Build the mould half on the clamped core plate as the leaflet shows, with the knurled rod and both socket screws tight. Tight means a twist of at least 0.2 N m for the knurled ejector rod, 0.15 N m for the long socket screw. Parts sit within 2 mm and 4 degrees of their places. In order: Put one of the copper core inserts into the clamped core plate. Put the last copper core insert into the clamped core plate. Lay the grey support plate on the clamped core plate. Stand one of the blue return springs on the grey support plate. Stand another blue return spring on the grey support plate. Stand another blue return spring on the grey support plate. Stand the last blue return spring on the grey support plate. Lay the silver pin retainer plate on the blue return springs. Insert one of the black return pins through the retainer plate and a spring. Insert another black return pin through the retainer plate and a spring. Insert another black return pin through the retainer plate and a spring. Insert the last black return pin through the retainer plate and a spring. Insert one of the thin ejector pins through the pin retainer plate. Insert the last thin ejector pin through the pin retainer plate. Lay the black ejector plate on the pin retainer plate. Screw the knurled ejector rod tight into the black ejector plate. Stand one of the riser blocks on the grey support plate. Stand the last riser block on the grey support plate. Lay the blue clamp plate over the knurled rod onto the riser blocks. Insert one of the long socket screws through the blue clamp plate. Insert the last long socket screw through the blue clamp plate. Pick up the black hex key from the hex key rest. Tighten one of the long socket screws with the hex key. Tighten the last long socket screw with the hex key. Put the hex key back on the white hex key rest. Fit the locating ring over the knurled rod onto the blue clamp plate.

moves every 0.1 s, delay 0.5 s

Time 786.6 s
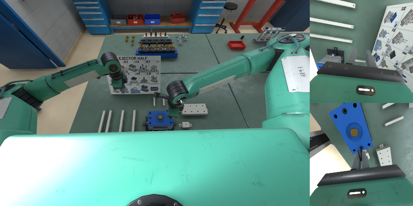C561 R528638312504600500521499598006e612556331 L453637354501600501499499600030e372586306 E498561

R501500499500557501500
R500500499500556501500e510514492
R500500499500557501500
R500500499500557501500
R500500499500556501500e508513492
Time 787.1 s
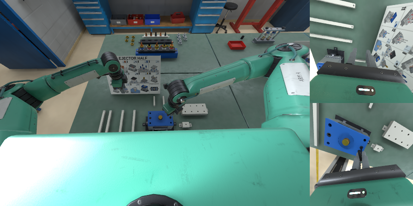C561 R527638312502600497588499547006e615562329 L453637354501600501499499600030e372586306 E498561

R500500499500556501500
R500500499500557501500
R500500499500556501500
R500500499500556501500e503514494
R500500499500557501500
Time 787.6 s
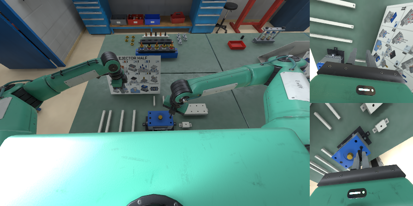C561 R528638312498600498583501444006e620571324 L453636354501600501499499600030e372586306 E498561

R500500499500557501500
R500500499501556501500
R500500499501556501500e496516496
R500500499500557501500
R499500500500557501500
